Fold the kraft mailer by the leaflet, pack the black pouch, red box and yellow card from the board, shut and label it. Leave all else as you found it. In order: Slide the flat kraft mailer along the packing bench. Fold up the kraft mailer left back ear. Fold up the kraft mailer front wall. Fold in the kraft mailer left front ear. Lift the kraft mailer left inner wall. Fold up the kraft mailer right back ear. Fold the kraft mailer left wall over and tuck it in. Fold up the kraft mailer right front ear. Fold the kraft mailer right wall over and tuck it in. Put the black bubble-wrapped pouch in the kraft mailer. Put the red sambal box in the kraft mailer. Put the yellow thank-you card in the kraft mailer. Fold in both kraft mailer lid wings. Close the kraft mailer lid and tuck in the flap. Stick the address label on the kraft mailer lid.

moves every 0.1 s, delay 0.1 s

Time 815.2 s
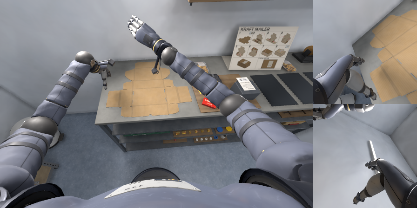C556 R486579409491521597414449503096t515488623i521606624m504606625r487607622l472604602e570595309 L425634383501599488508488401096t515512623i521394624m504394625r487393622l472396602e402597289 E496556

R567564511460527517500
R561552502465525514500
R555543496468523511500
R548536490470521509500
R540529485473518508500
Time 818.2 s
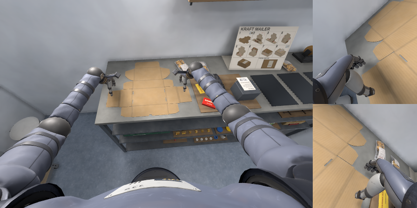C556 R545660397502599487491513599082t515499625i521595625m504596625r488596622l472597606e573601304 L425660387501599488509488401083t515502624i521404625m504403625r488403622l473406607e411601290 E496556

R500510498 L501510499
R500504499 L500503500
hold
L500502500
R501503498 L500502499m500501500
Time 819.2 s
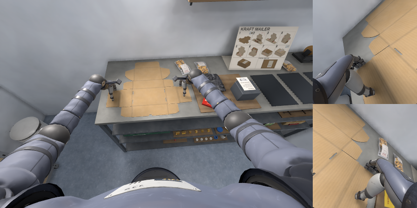C556 R545664391502599489491511599084t515498625i521596625m504598625r488596622l472597606e577606298 L425665381501599489509489401084t515502624i521404625m504403625r488403622l473407608e408606284 E496556

R503503468m500497501 L502502467
R503503468 L502502467e482506474
R503503468498499500500m500497501 L502502467e483503475
R502503468i500499501m500497501 L502502466498499500500e485503475
R502503468 L502502467m500502500
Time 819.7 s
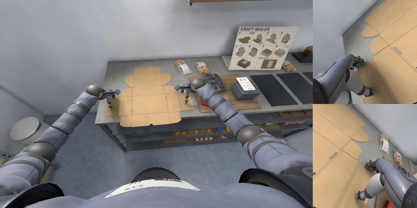C556 R546664375502599490491510599084t515498625i521596625m504597625r488596622l472597606e588611286 L427665364501599489509489401084t515502624i521404625m504403625r488403622l473407608e399610270 E496556

R502503470m501496501 L502502469
R503503472 L502502472
R502504476i500499500m500497500 L501502477
R502504481m500497500 L501502481i500501501
R502503488 L501502489499499499500
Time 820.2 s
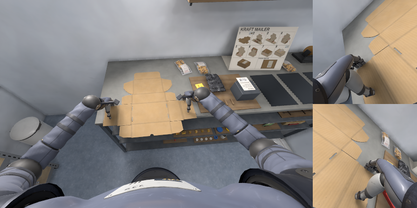C556 R547664361502599490490510599083t515498625i521596626m504596626r488596622l472597606e596613276 L428665348501599489510489401083t515502624i521404625m504404625r488403622l473407608e393611258 E496556

R501503495 L500502496
hold
Li500501500
R500501499m499499500 L500499500m501502501
R499493500i500500499 L499484504500502499500
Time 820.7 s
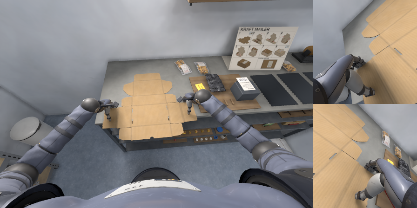C556 R547664358502599489490511599082t515498625i521596626m505595625r488596622l472597606e597613274 L428665346502599489510489401083t515502624i521404626m504404625r488403622l473407608e392611255 E496556

R498483502499499500500 L500470510503503498500
R493479502500498500500m500501500 L501472513507506496500m500499500
R487484498500497500500i500501500 L502484513511510494500m499498499
R479490495501495501500m500502500 L502491514513512493500
R474495492502493501500 L502494514513512492500
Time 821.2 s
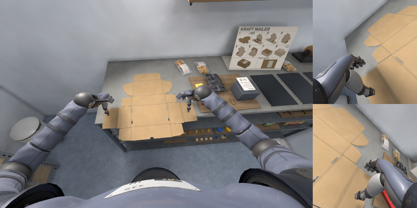C556 R544657358502599489488511599082t515498625i521596625m504595625r488596622l472597606e596612276 L429654351507600499500499400082t515502624i521405626m505405626r488403622l473407608e388608255 E496556

R472499490502492501500 L502495513513511492500
R472502488501492501500 L503496513513511492500
R471502488502493501500 L503496514513512492500
R471502489502493500500 L502495514513512492500
R473502490502493500500 L501496512512510492500
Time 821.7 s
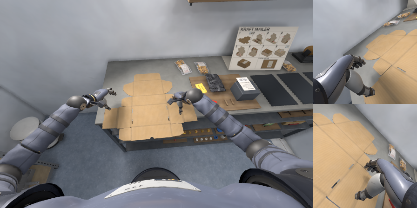C556 R528657352502600493473507596083t515498625i521596625m504596625r488596622l472597606e590616276 L431651360525594521477527406083t515502624i521405626m504404625r488403622l473407608e383603255 E496556

R476502491502493501500 L501496512511509493500e497494506
R477502490501494501500 L501496512511509494500e507507504
R477501490501494501500 L503496512511509494500e520521501
R477501491502494501500 L503497511511509494500e528527501
R475502490502493501500 L503497512512510493500
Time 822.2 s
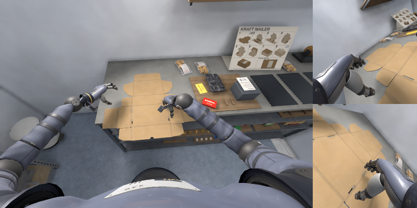C556 R515658347502600496462505592083t515498625i521596625m504596625r488596622l472597606e586618276 L432649367540586533468547418083t515502624i521405626m504404625r488403622l473407608e386605256 E496556

R473502489502493501500 L502496514513511492500
R471502489502493501500e488503504 L502496515514512493500
R473502490502493501500 L503496514513511494500
R484501494 L503497509508507496500
R495501497500499500500
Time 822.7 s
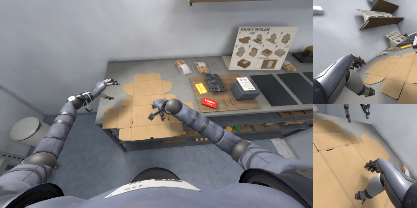C556 R500659341500600500450500587083t515498625i521596625m504596625r488596622l472597606e580620277 L434646374558570542461569439083t515502624i521405626m504404625r488403622l473407608e402615265 E496556

hold
hold
R501511499
R502522499
R501521499
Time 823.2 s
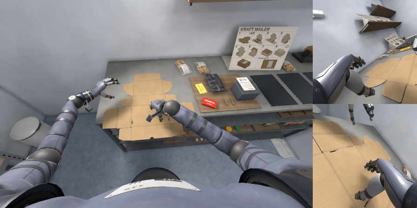C556 R499661341500600500449500586083t515498625i521596625m504596625r488596622l472597606e579621277 L435646375560568542460571442083t515502624i521405626m504404625r488403622l473407608e403615267 E496556

R500514499501500500500
R500509497504500500500
R501507496508500500500m501502501
R501507496510500501500t501500500
R502507495511500501500
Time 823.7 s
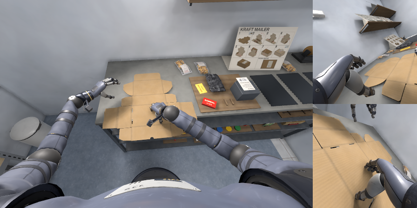C556 R499665341499600510449491586083t514497624i521596625m503595625r488596622l472597606e580623271 L435646375560568542460571442083t515502624i521405626m504404625r488403622l473407608e403615268 E496556

R502508495511500501500t502501500
R502508496511500501500m501502500
R501508496511500501500
R501508497511500501500
R501508498507500500500t503500500
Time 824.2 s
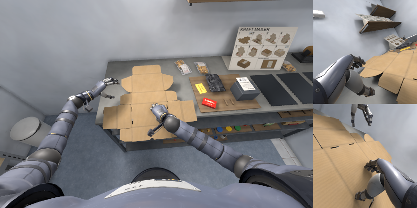C556 R499665340498596528450474583083t514498624i521596625m504596625r488596622l472597606e581625264 L435646376560568542460571442083t515502624i521405626m504404625r488403622l473407608e403615268 E496556

Rm501502501
hold
Rm501501501
Rt504500501 L501503502
L508511503499500500500
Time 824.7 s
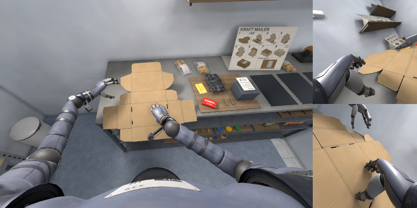C556 R499664340498594534450469581083t514498624i521596625m504596625r488596622l472597606e581626260 L435646376560568542460571442083t515502624i521405626m504404625r488403622l473407608e403615268 E496556

L515518504
Rt505499500 L518514504499501499500
L517505503
L516498501
L516492499
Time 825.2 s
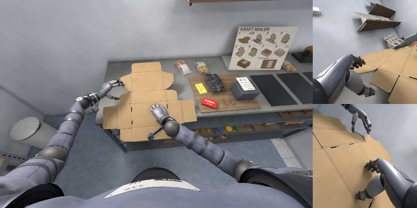C556 R499664340498594534450469581083t514498624i521596625m504596625r488596622l472597606e581626260 L442651377561568541460571441083t515502624i521405626m504404625r488403622l473407608e408616270 E496556

Rt505499500 L514483497
R501508501499500501500m500501500 L513478496e487499489
R501509502494500500500 L515483499e491498494
R501509504488500499500t506499500 L520491504t502498501e502500501
R501509505485500499500 L525499509
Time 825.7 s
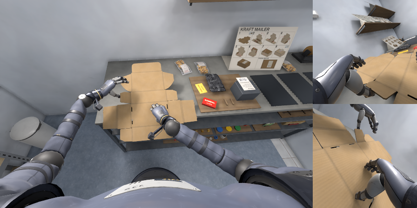C556 R499664340497595531450472582083t514498624i521596625m504596625r488596622l472597606e581625262 L450642375560568541460570441084t514503624i521405626m504404625r488403622l473407608e405616266 E496556

R501510504484501499500m500501501 L527505511
R501510503487501499500 L524509509
R501510501490500499500t506500501 L519512507
R501510500491500499500 L516513506t502498500
R501510500492501499500 L517514506t502498500
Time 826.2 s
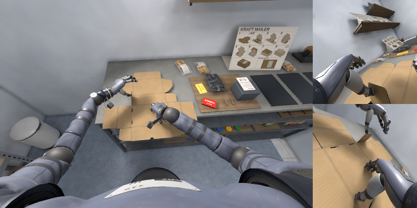C556 R499665341500600508449493586084t515497624i521596625m504595625r488596622l472597606e580622273 L463645379561568541460571441084t514503624i521405626m504404625r488403622l473407608e413618270 E496556

R501509499495501500500 L520518505t502498500
Rm499503501 L522520504
Rt502501500 L514513502
L505505501
Rt501501500
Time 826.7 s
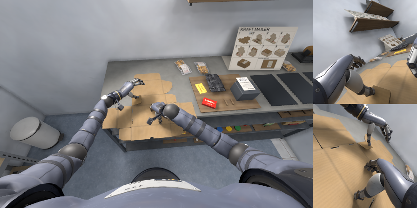C556 R499665341499600502449498586084t518497625i521596625m504595625r488596622l472597606e578622275 L472653381561568541460571441082t516501624i521405626m504404625r488403622l473407608e422620274 E496556

hold
Rt500501500m500503501
Lt500501500
R502509499498500499500t500502500 L499502502
Rt499502500 L499502503t500502500
Rm501503501 Lt499502500
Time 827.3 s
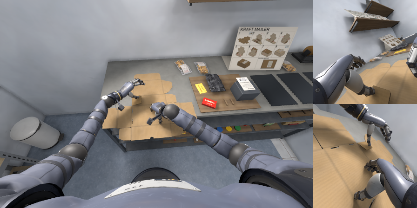C556 R499665341499600502449498586084t517497624i521596625m503596625r488596622l472597606e579622275 L472653381561568541460570441081t516501625i521405626m504404625r488403622l473407608e422620274 E496556

Rt498502500 Lt499502500
hold
Lt499502500
Rt497494500i500504501m501511501r500508500l500506497 L500490500
Rt497490498i500510499m501516500r500510500l500508496 L500469497t499501500
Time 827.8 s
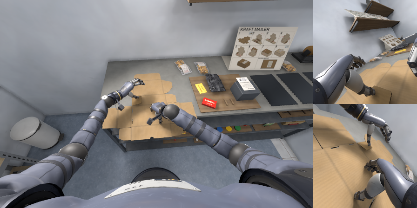C556 R499665341499600502450498586084t517497624i521597625m504596625r488597622l472597606e579622275 L472653381561568541460570441083t515503625i521405626m504404625r488403622l473407608e422620274 E496556

Rt497488497m501518500r500508500 L500462486500499501500t499500500e465497482
Rt499492497i500504499m501520499 L501474469499497501500t500499500e461498470
R501502501497498498500t500498500 L502490456499496501500e464500461
R501490503497495498500t501501501e505492513 L502500451500495501500
R501484506498491499500 L502505451500495501500
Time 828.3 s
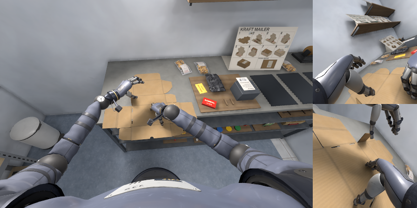C556 R499666341500600502448498586096t514485622i521606624m505615625r487607622l472604602e579622275 L473640368557570543461569439083t515503625i521405626m504404625r488403622l473406607e406619262 E496556

R502488507499488500500t501502501m499493501 L503505451499496501500e475492464
R503496507499485500500m499491501 L505504450499496501500e490500457
R503499507499484500500m499492500 L505504449500496501500e511513443
R503500508500484500500 L504506449500495501500e516512439
R502500508500484501500 L503509450502496501500e502498450
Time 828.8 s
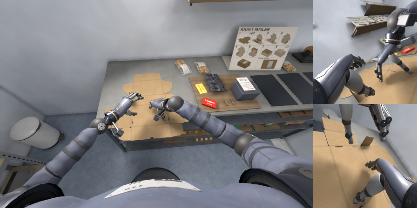C556 R501661344501600500430501571096t515488623i521606624m504608625r487607622l472604602e584615283 L474642341552571548466568435083t515503625i521405626m504404625r488403622l473406607e399620235 E496556

R502500509500484501500 L505513451505497499500
R502500509500484500500 L506518452507499496500
R502500509499484500500 L506520452508500494500
R502501509499484500500 L505521452509499494500
R503500508500483500500 L506517458508500495500
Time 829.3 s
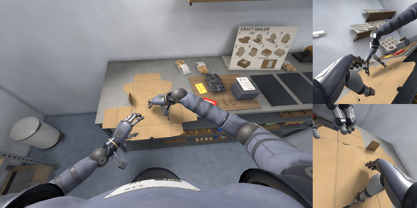C556 R502661349501600500411501546096t515488623i521606624m504607625r487607622l472604602e586609291 L477649314552564557472576441083t515503625i521405626m504404625r488403622l473406607e389611222 E496556

R503499507500483501500 L505509477
R502500506500486501500 L502503495
R500501504 L500501502500500500500
hold
L500500500
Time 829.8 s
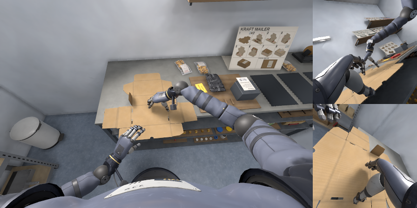C556 R502661352500600500402500522096t515488623i521606624m504607625r487607622l472604602e584605296 L478653302555557562476581447083t515503625i521405626m504404625r488403622l473406607e388610220 E496556

hold
R501500500
hold
L500500500
L500499499
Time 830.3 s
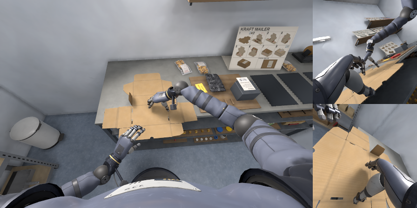C556 R502661352500600500403500522096t515488623i521606624m504607625r487607622l472604602e584605296 L478653302555557562476581447083t515503625i521405626m504404625r488403622l473406607e388610220 E496556

hold
hold
hold
R500510500 L501513500503500498500
R499519501 L501525500505501497500
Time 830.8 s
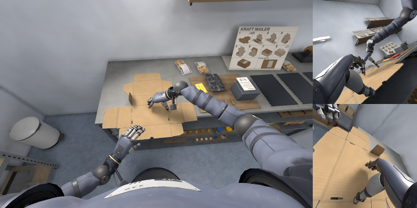C556 R502661352500600500403500522096t515488623i521606624m504607625r487607622l472604602e583605296 L478653302555556562476582447083t515503625i521405626m504404625r488403622l473406607e389611221 E496556

R499518501 L502528500506501497500
R500512501 L502525503505501497500
R502512499m499501501 L500515516503501498500
Rm499501502 L498500530
Rm499501502 L499484528498499501500
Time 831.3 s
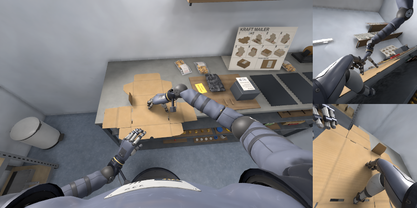C556 R502666354498600501403498522096t515488623i521606624m504606624r487607622l472604602e582607296 L479665306558548566480587455083t515503625i521405626m504404625r488403622l473406607e394616228 E496556

Rm499502502 L499473518495497502500
L499469514493494503500
Rm499501502 L500469519492493503500t499497500
L500473525491493503500t499494501
R502513499498499497500 L500478530490493503500t499492501
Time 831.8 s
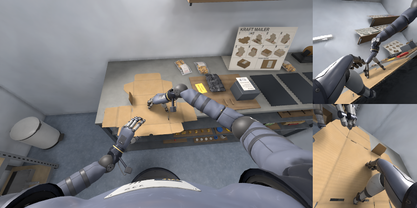C556 R502665354498600501403497523096t515487623i521606624m503607625r487607622l472604602e582607296 L479652317552556565480581445089t515508623i521405626m504404625r488403622l473406607e394615224 E496556

L500484531491494503500t499491501
R502512498 L499490528493495502500t500490501
Rt499501500 L497495528493495502500e582519492
Rm501500501 L497501533491494503500t500491501e568514511
Rm501499501 L496506536489493502500l499497499e549511525
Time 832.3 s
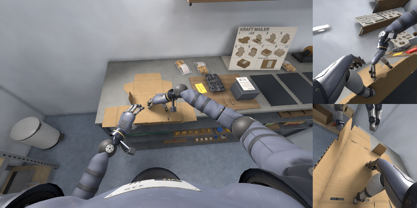C556 R502666354497600502403497522096t515488623i521606624m503608625r487607622l472604602e582607296 L477645332541570558483569430084t515504624i521405626m504404625r488403622l473406607e436629213 E496556

L497512535490494502500t499492502e526508530
Rm502498501 L498515530493496501500e510506528
L499510519e503503516
L498503504501499500500e493500501
Rm502498501 L495494485505501500500t498495500e470496484
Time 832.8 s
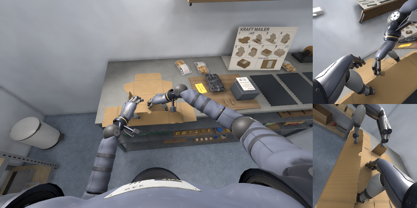C556 R502666354497600502403497522096t515487623i521606624m503608625r487607622l472604602e582607295 L475649344536578551487559420082t516501625i521405626m504404625r488403622l472403606e443631223 E496556

Rm502497502 L491490471507502499500
Rt499501500 L487494468505498499500t497499500
Rt499502500 L484500471502493499500t497501500
Rm502497502 L483506476500489500500t498502500
Rt499503501 L481509479498486500500t499502499
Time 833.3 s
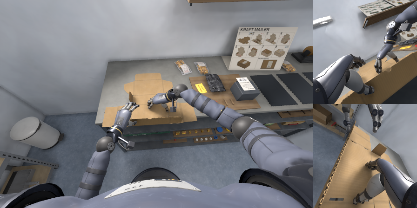C556 R502666354497600502403497523096t515487622i521606624m504607625r487607622l472604602e582607296 L470646331534574558490564424078t514498625i521405626m504404625r488403622l472403606e434627208 E496556

Rt499504501 L480510480497485500500t501503499
L482510483497487500500t501503499
Rt499505501m502495502 L490506491499493500500
Rt499504500
Rm502494501 Lt501501500
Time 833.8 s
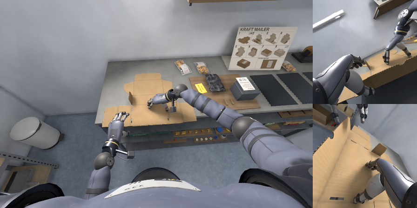C556 R502666354497600502403497523096t516489623i521606624m504608625r487607622l472604602e582607296 L460650321521575562508562422082t514502624i521405626m504404625r488403622l472403606e447621194 E496556

L500501502499500500500
hold
Rt498503501m501494502
Rm501493502
hold
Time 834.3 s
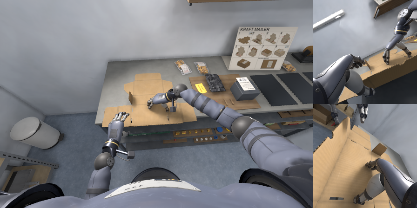C556 R502666354498600501403498522096t515489622i521606624m504608625r487607622l472604602e582607296 L460650321520576562508562422083t515503624i521405626m504404625r488403622l472403606e448621194 E496556

Rt499504501 L500501503
Rm502493503
hold
hold
hold
Rm502492502
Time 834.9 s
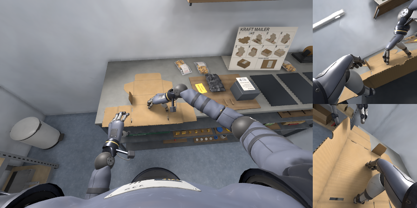C556 R502666354497600502403497522096t515489623i521606624m504607625r487607622l472604602e582607296 L460650321521576562508562422083t515503624i521405626m504404625r488403622l472403606e449621194 E496556

hold
hold
hold
hold
Rm502492502
hold
hold
hold
Rm502491502
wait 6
L485505503
L471510505500501500500
Rt500503501 L468509509
Rm502490502 L473504514500501500500
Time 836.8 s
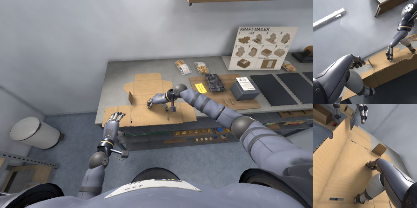C556 R501666354498600502403497522096t515489623i521606624m504607625r487607622l472604602e582607296 L452653322521576562507562422083t515503624i521405626m504404625r488403622l472403606e440622195 E496556

L484496523
L494489530
L505487533
L513489532
Rm502492503 L521492527t500497501
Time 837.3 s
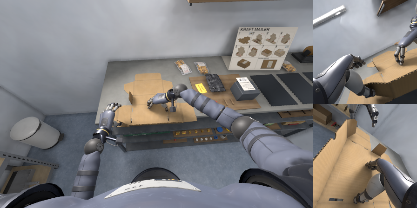C556 R501666354498600502403497522096t515489623i521606624m504606625r487607622l472604602e582607296 L448649336522576562506562422086t515505624i521405626m504404625r488403622l472403606e436627207 E496556

L528495520e526506519
L533499512t501496501e522502511
Rt500503500 L534501505t502496501e520500504
L533504495e518497494
Rm502492502 L529506488e514495487
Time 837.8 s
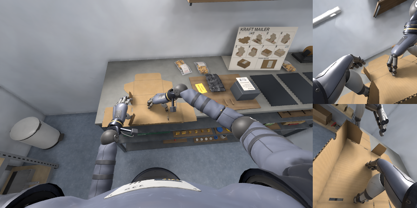C556 R501666354497600502403497522096t515490623i521606624m504606626r487607622l472604602e582607295 L464647343521576562506562422082t514501625i521405626m504404625r488403622l472403606e450630216 E496556

Rt500503501 L517504491t502499500e508496490
Rt500503501 L505498497t502500500
L498479499499501499500t502501500e495500499
Rm502491501 L493463496498501498500t502502500e483502499
L478471486497500494500e463500491
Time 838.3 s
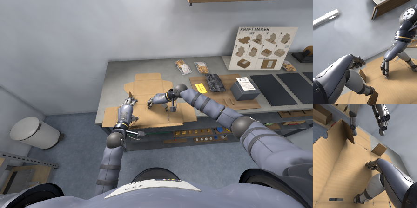C556 R501666354497600502403497522096t515489623i521606624m504606626r487607622l472604602e582607295 L470642338522576561506561421081t516500625i521405626m504404625r488403622l472403606e453628212 E496556

L464489475494500490500t501502499e441494480
L458499469493500488500t499502499e428485475
L457501468493500487500e430477472
Rt500503501m501492502 L458502469493501487500
L459505470493500488500t499500500
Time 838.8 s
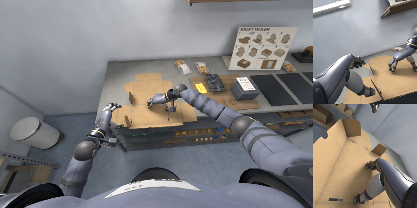C556 R502666354498600502403497522096t515489623i521606624m504606625r487607622l472604602e582607296 L451637323538576552518550415083t516503624i521405626m504404625r488403622l472403606e423622201 E496556

L462515472493499487500
L466527476494498486500
L471537481495497485500
Rm502492503 L475544484495496485500
L476547485496496486500
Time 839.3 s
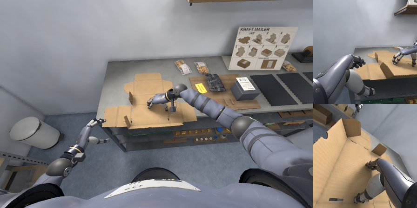C556 R501666354498600502403497522096t515490623i521606624m504606625r487607622l472604602e582607296 L433649309556569546531534411083t515502624i521405626m504404625r488403622l472403606e396602192 E496556

L478543486496496488500
Rt501502500 L486526492497497493500
L496509498
hold
L501500501500500500500
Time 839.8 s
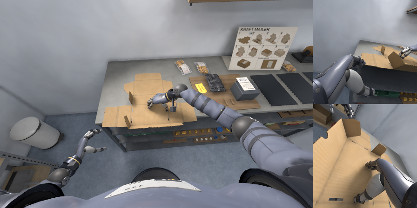C556 R502666354497600502403497522096t515490623i521606624m504607626r487607622l472604602e582607295 L426663303563562546540524412083t515502624i521405626m504404625r488403622l472403606e385596198 E496556

Rt501503501
Rm502492502
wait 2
Rt501503501m501492501
hold
Rt501502500
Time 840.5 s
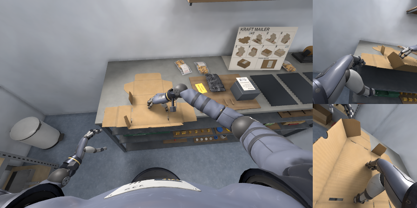C556 R501666354497600502403497522096t515490623i521606624m504606625r487607622l472604602e582607296 L426663303564562546540525412083t515502624i521405626m504404625r488403622l472403606e385596198 E496556

hold
Rm502493502
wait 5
Rm502492503
hold
hold
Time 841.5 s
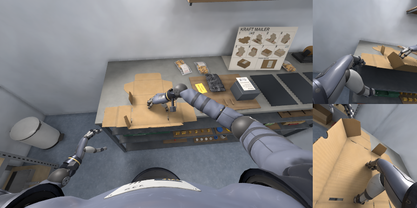C556 R502666354498600502403497522096t515490622i521606624m504607625r487607622l472604602e582607296 L426663303564562546540525412083t515502624i521405626m504404625r488403622l472403606e385596198 E496556

Rm501492502
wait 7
L500503502
L501518503499499499500
L502533504499499497500
L503540504499498497500
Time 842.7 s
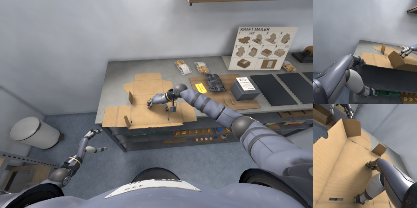C556 R501666354497600502403497522096t515490622i521606624m504607625r487607622l472604602e582607296 L426667304564562546541524412083t515502624i521405626m504404625r488403622l472403606e385598200 E496556

L502539507498498498500
L502526522
L502508535
L501484527499501499500
L501465511498502499500
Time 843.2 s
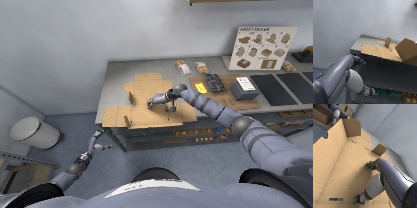C556 R501666354497600502403497522096t515490622i521606624m504606625r487607622l472604602e582607295 L427681314565560547543521412083t515502624i521405626m504404625r488403622l472403606e388607213 E496556

L502457503497503500500
L505456502498504500500i500499499
L512459504499506501500
L521462505499508502500
L528466506499510504500
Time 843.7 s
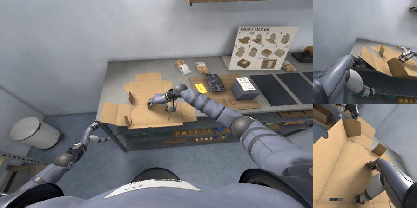C556 R502666354498600502403497522096t515490622i521606624m504606625r487607622l472604602e582607296 L430660316568561540537518409083t515502624i521405625m504404625r488403622l472403606e383600208 E496556

L532471507500512506500i501499500
L536475508501511507500
L539478507501510507500
L542482507500508507500
L543487507499506507500
